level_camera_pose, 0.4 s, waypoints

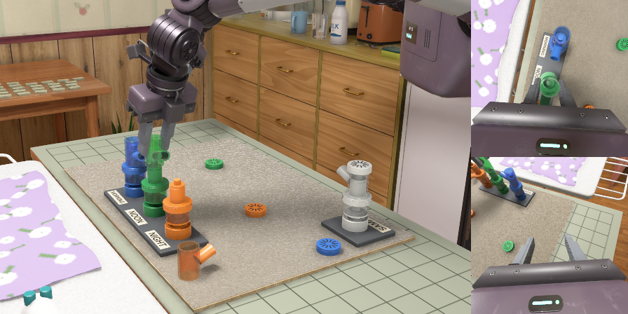R -162 347 1413, -36 71 -61, -86 0 51, 58. L -142 361 1031, -22 94 26, 76 0 64, 33. Base. Camera 1371, 0 35 94, 100 -1 0
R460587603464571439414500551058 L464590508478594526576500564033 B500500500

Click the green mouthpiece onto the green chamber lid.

L465593508478594526577500564025
